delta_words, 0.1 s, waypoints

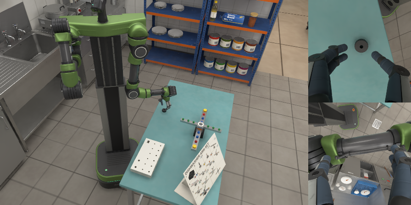R -469 793 1252, 0 100 0, 16 0 -99, 126, tips 0 -75 146, 12 74 147, -12 74 147. L 141 1531 1621, 0 100 0, -64 0 77, 52, tips 0 35 146, 12 -34 147, -12 -34 147. Base. Camera 2451, 2 68 74, 100 -3 0

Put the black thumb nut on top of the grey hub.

R right 0 tipaway 0 L left 1 down 17 away 4t500500500i500500500m500500500 B500500500
